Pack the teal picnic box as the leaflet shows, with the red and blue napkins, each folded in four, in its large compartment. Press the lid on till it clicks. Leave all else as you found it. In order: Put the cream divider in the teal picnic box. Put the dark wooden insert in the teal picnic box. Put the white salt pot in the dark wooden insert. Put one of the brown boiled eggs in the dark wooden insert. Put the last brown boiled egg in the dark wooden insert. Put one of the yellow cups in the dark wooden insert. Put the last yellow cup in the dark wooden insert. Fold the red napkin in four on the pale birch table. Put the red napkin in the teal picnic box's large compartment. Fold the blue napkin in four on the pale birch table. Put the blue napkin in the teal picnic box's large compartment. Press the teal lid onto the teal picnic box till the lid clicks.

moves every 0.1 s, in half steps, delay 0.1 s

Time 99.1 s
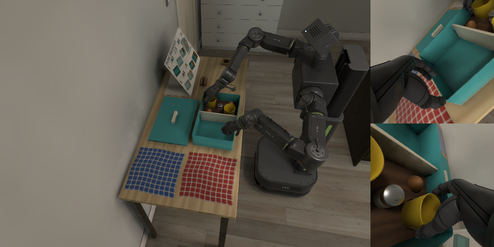C550 R517791529482595523419499441064t512497605i520572606m505575605r491536547l481535542e586725590 L538774450500600500594500466044t513489605i520432605m506432605r491466555l482467549e614739389

Rt500499500i500502500m500502500
Rt500499500i500502500m500503500
Rt500498500i500503500m500503500
Rt500496499i500509500m500508500r500499503l500499503
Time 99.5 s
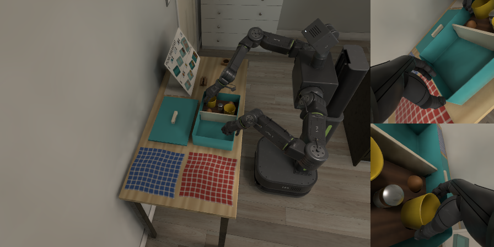C550 R517791529482595524419499441069t512495604i520575606m505577605r491536547l481535542e586725590 L538774450500600500594500466044t513489605i520432605m506432605r491466555l482467549e614739389

Rt500496499i500509500l500499502
Rr500499506l500499504
R502496502t501500500r500500504l501498503 L502496502
R502488502t500502501r500500502l501498503e498490498 L502486502e498490500
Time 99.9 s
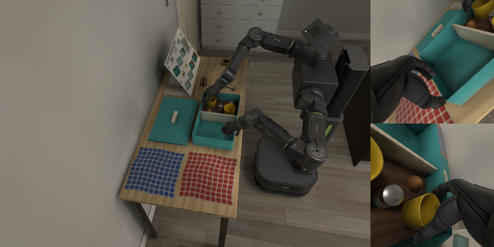C550 R517791529482595524419499441081t512490603i520584606m505584605r491534551l481534546e586725590 L538774450500600500594500466044t513489605i520432605m506432605r491466555l482467549e614739389

R502474502t500503501r500500502l501499503e498476498 L502472500e498476500
R504458502e498460498 L504456500e498460500
R504442502r500500502e500450498 L504444502e498456500
R504432500t500501500l500500501e500442498 L504434502e496454502
